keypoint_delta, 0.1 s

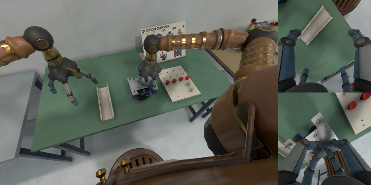R 60 607 481, 0 100 0, 44 0 -90, 25, tips 0 -22 176, 22 0 177, 0 23 177, -22 0 177. L -354 525 390, 0 100 0, 30 0 -95, 195, tips 0 110 179, 110 0 179, 0 -110 179, -109 0 179. Camera 770, 0 83 55, 100 0 0

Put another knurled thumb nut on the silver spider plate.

R500495500502500496498500504t500500500i499500500m500499500r501500500 L500500500t500499500i499500500m500501500r500500500
